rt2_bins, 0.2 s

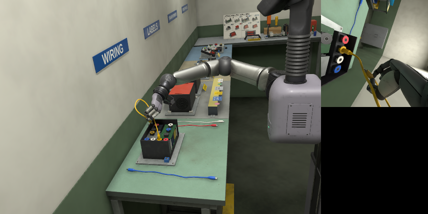R 599 -13 1035, 70 40 -59, -45 89 7, 0, tips 14 31 90, 16 44 91, 6 38 53, -8 37 47. Base. Camera 236 927 1523, 27 -87 -40, -96 -24 -12

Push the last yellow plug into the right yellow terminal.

0 130 107 106 130 107 131 255 129 129 128 128 128 128 128 128 128 128 128 128 128 128 128
